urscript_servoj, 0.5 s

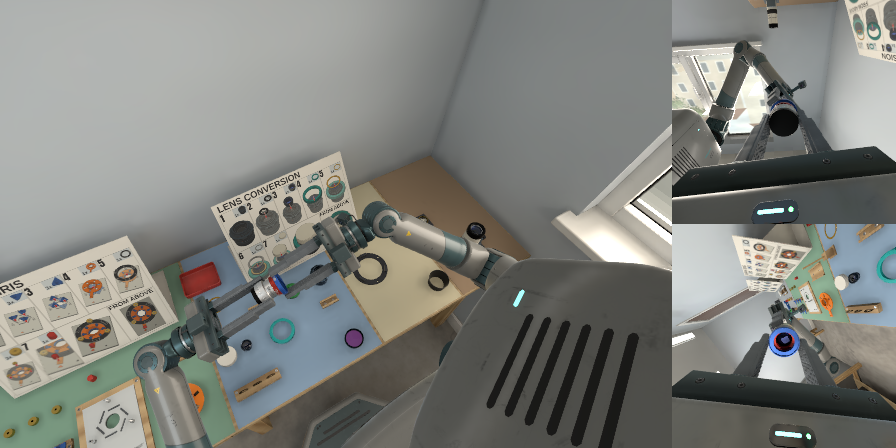R joints 26 30 -38 124 -93 56 90, 453 50 320, 0 96 -26, -60 -21 -77, 55. L joints 2 13 3 107 -63 84 -66, 454 96 308, 1 -97 25, 100 -1 -9, 50. Torso joints 923. Base. Camera 123 120 1004, 49 -30 -82, -49 -87 3
servoj([0.4453, 0.5231, -0.6571, 2.1598, -1.6230, 0.9743, 1.5657]) # right
rq_move(145) # right
servoj([0.0431, 0.2347, 0.0610, 1.8612, -1.0920, 1.4713, -1.1596]) # left
rq_move(155) # left
set_torso([0.923])
set_base([0.000, 0.000, 0.0000])

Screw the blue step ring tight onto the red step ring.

servoj([0.4334, 0.5181, -0.6282, 2.1617, -1.6168, 0.9960, 2.6305]) # right
rq_move(165) # right
servoj([0.0626, 0.0865, 0.2002, 1.8601, -1.1892, 1.6382, -2.1561]) # left
rq_move(176) # left
set_base([0.000, 0.000, -0.0003])
